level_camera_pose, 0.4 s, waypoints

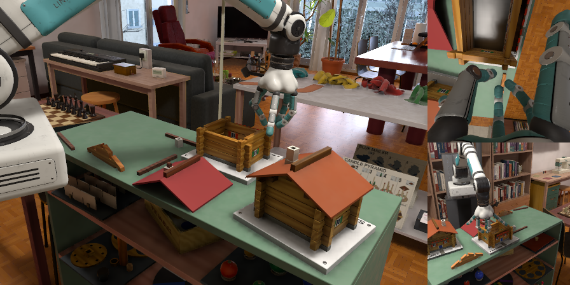R 169 332 944, -6 100 2, 99 6 10, 24, tips 0 -20 147, 111 -36 131, 12 16 146, -12 16 147, -109 -35 133. Base. Camera 470, 1 39 92, 100 -3 0
R542583486494600502599506510024t500500500i500500500m500500500r500500500l500500500 B500500500

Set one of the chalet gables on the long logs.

R563584476498600500586502551025i502500498m501501501l498499498
